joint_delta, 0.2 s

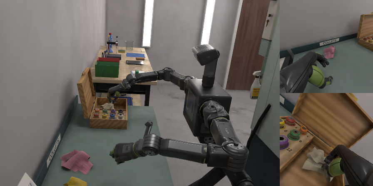R joints 80 75 -85 96 -115 43 -149, 557 -417 80, 17 0 -98, 98 1 17, 0, tips 15 34 124, 17 52 125, 6 46 125, -10 43 56, -22 42 51. L joints 72 87 -71 101 -61 47 -174, 465 349 145, -1 -57 -82, -99 12 -6, 39, tips 15 -20 124, 23 -74 125, 6 -74 125, -10 -40 66, -21 -39 60. Torso joints 394. Base. Camera 484 1286 792, -7 -93 -35, -100 5 7

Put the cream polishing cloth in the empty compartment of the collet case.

R492508494500518509482499t504534485i503483493m499487492r499500501l500500500 L500500500500500500500501t500500500i500500500m500500500r500500499l500500500 B500500500
